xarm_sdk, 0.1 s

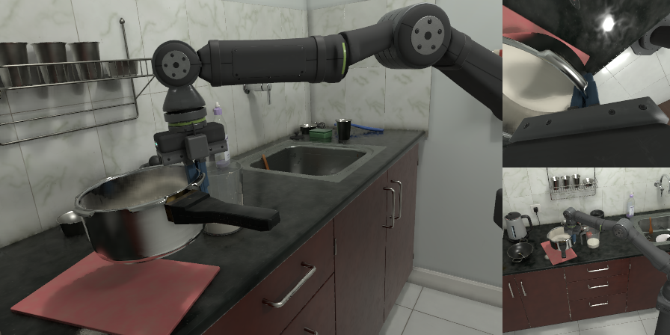R 787 22 311, -5 -1 -100, -96 -29 5, 3. Camera 769 630 528, -12 -95 -28, -99 15 -8
arm.set_servo_cartesian([786.8, 21.6, 311.2, 177.1, 0.5, -73.2])
arm.set_gripper_position(22)

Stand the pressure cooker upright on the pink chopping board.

arm.set_servo_cartesian([802.8, 36.8, 281.2, 181.0, 1.4, -78.6])
arm.set_gripper_position(3)
